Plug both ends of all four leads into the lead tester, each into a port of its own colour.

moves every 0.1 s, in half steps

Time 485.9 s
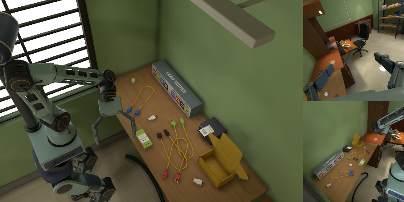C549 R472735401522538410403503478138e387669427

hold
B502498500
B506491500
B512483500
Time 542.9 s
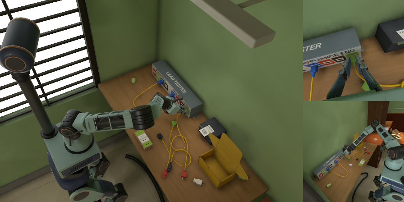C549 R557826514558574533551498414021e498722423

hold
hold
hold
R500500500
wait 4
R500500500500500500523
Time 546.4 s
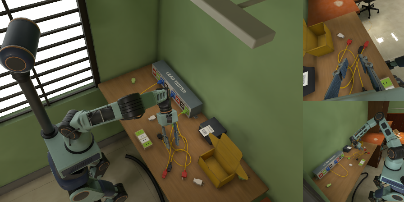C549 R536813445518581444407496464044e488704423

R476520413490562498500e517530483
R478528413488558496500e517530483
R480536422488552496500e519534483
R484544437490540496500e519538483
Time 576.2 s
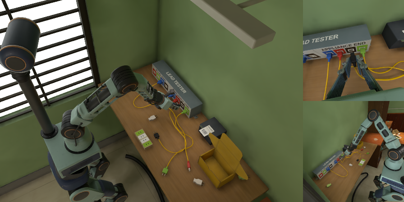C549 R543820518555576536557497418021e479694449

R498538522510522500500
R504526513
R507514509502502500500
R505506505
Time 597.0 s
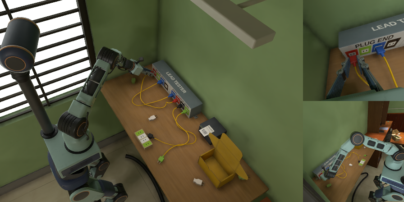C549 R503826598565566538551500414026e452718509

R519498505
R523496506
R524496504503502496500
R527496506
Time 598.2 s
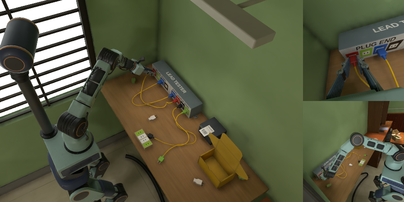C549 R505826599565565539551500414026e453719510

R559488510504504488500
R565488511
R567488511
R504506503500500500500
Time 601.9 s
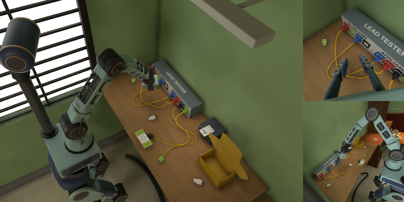C549 R510811547509587549599485507044e464687467

R518508412483434507500
R520510412482434509500
R518508414484434510500
R516508415486434510500
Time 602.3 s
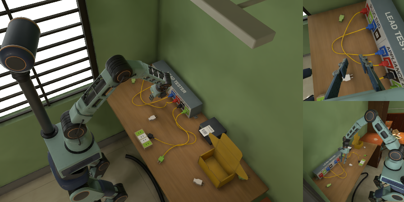C549 R514813528482591536583495555044e472691462

R516508413486432512500
R516510415488432512500
R516510415490434513500
R514508415490434515500
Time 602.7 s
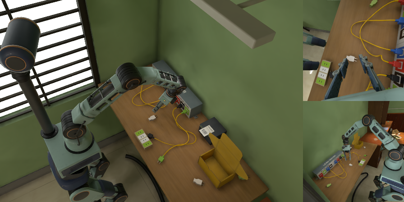C549 R517815509460591513546507589044e482701461

R514508413489434516500
R514510413491434517500
R514510411493434517500
R513510409495436519500
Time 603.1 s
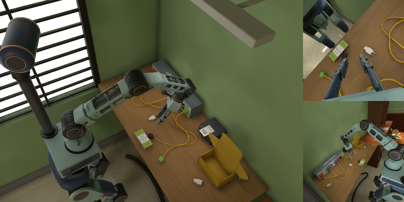C549 R520816489449585485496515599044e489711462

R513510405495436519500
R514510401496436522500
R513510397496436522500
R513512393496440522500e511512484
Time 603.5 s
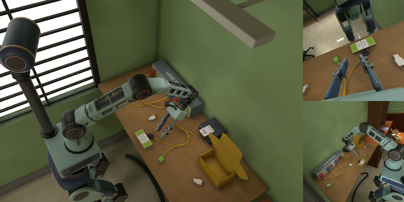C549 R523818467449575458449512585044e493717461

R512512390498442522500
R511516394500448522500
R507520406499456518500
R500528427500468514500
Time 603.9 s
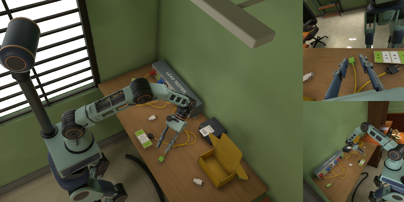C549 R525822445456568441421502561044e495718456

R496534451501480508500
R496530473499490504500
R496520487
R496512497
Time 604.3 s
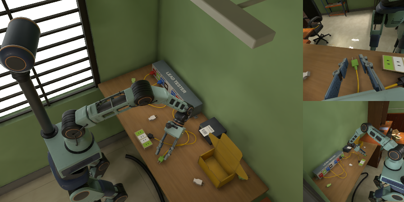C549 R524828439458566438417499556044e496720455

hold
R500502500
hold
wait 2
R502502500
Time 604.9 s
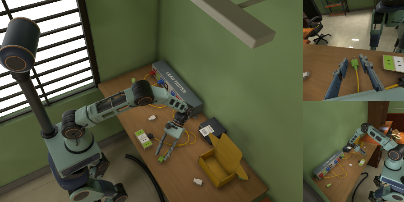C549 R524828439458566438417500556044e496720455

R502506502
R502508502
R502510502500498498500
R502508502
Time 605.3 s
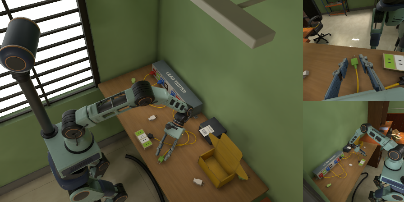C549 R524830440459567438417500555044e497722456

R500508502
R500510500
R500510500
R500510500
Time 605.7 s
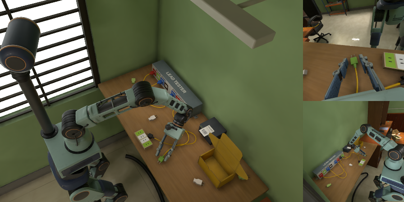C549 R524832440459567438417500555044e497723456

R500512500
R500512500
R500508500
R500506500
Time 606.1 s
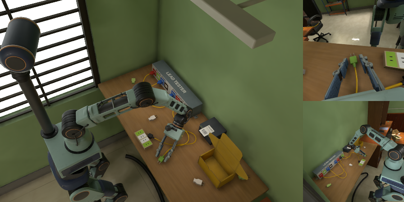C549 R524834440459567438417500555044e498724456

R500508500
R500508500
R500506500
R500500500
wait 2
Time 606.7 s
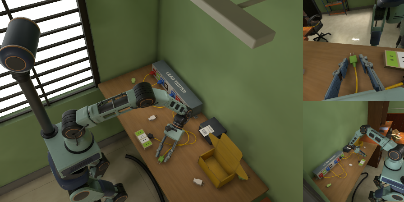C549 R524835440459567438417500555044e498725457

hold
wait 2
R500500500500500500460
R500500500500500500460
R500500500500500500460
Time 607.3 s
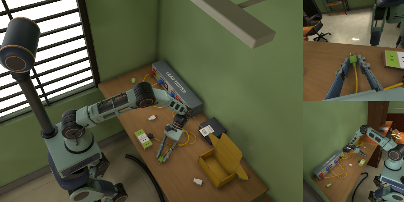C549 R524835440459567438417500555027e498725456

hold
hold
hold
hold
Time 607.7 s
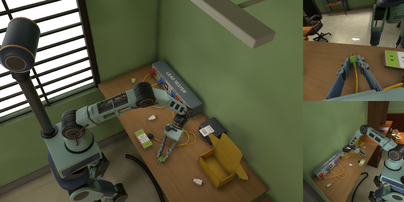C549 R524835440459567438417500555026e498725456

hold
R500496500
R502486500
R502470502
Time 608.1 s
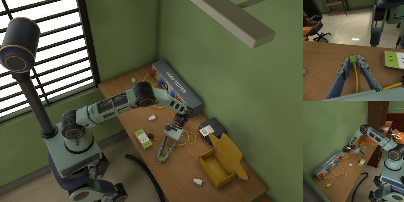C549 R524833440459567438417500555026e498724456

R504450511500502500500
R508430524500506498500
R515418543499514496500
R520412562497526491500
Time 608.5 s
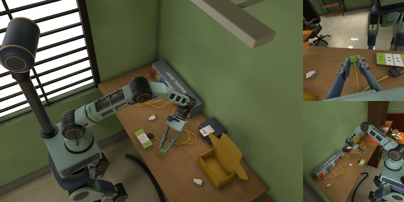C549 R527817447457568441421503561026e494717457

R524414577498540488500
R527420585497550483500
R526426591497556481500
R523434595499560480500
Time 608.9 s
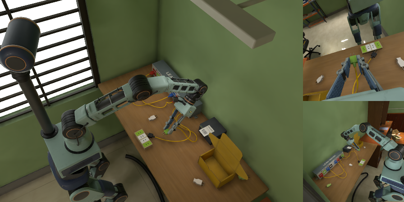C549 R532800466447574458450513586026e494718461

R521444593501562480500
R519450592501564480500
R515458594501564482500
R513466593503566482500
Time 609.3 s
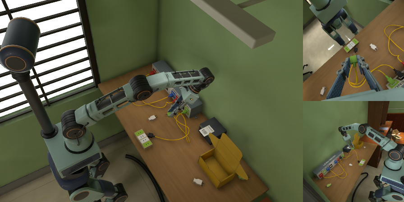C549 R536789486445582484497517599026e494720463

R510472591505566483500
R506478590507566483500
R499484591509568483500
R495490590509568483500e457422477
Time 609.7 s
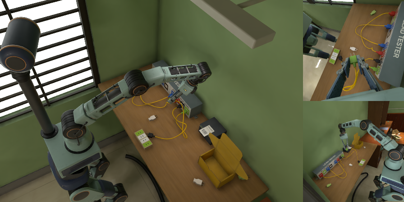C549 R537785506456589513546510588026e490711462

R492494588511568484500e449420479
R488500585512568486500e441422486
R482506584512568486500e437426492
R476512583512566488500
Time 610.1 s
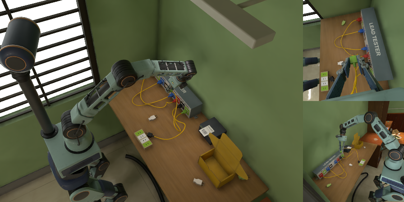C549 R534785524478590538583497556026e478695459

R471518580514566490500
R469524580516568490500
R465526577516566490500
R461530575515566492500
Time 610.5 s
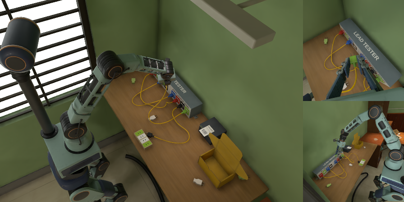C549 R527790542507585552599487509026e464685461

R456536572517564495500
R454538570519562495500
R452542569519562495500
R451546567517560497500
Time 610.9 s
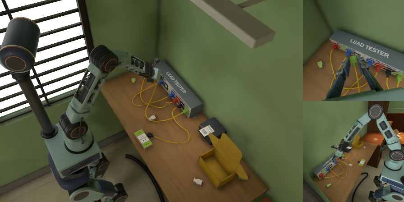C549 R517799558535577554591486461026e457683468

R449550567516556499500
R449554567518552499500
R451556565518548499500
R455558564518544501500
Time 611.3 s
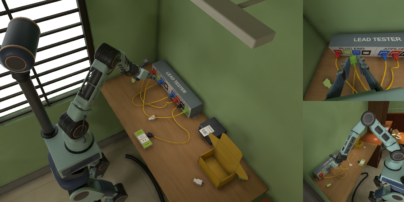C549 R506810572555570546569493428026e458692483

R466560561516540501500
R484556550512532500500e492566574
R500548538508520501500
R510536526506512501500
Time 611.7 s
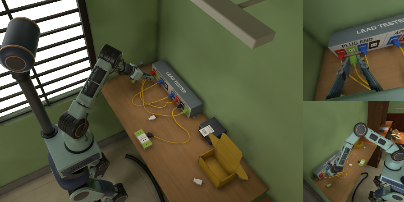C549 R504822582564567538552499415026e457706499

R514524514
R509514508
hold
R502502500
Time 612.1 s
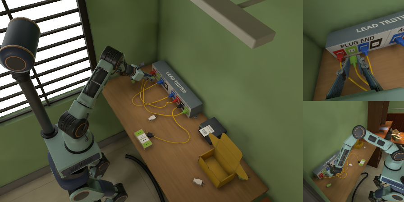C549 R505825584564566538551500414026e458710501

hold
hold
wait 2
R509504508
R516508513498500498500
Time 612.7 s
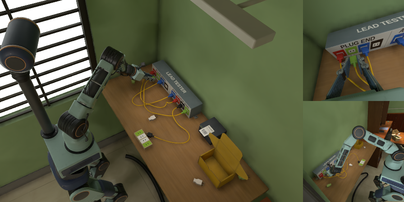C549 R507825585564566538551500414026e459711502

R516506513
R511502508
R509498506
R510500504
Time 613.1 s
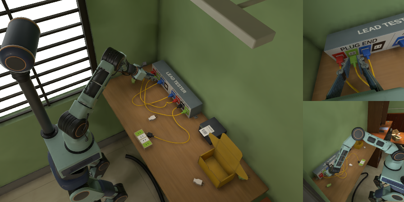C549 R509826587565566538551499414026e459713503

R511498506
R509498506502500498500
R510498504
R508498503
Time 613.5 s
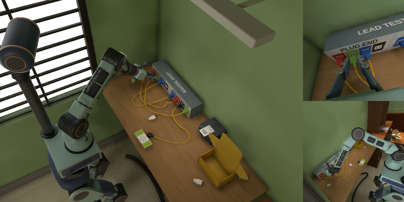C549 R510826587565566538551499414026e460714503

R508498503500500498500
hold
hold
R511498506
R517498507
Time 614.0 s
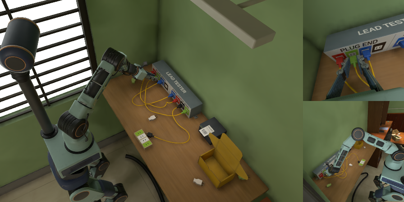C549 R510826587565566538551499414026e460714503

R521496507503502496500
R521496506
R523496506503502494500
R527494506
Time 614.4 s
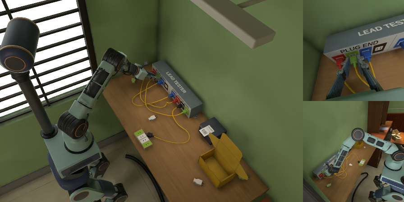C549 R511826588565566538551499414026e460715503

R531494507
R535494508503502492500
R539492510
R543492511
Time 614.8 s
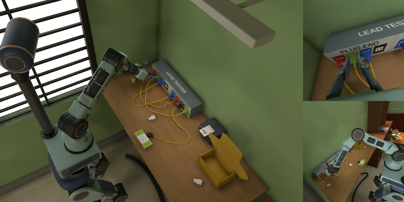C549 R512826588565566538551499414026e460715503

R545490511
R545490509506502491500
R551490510506504489500
R555490511
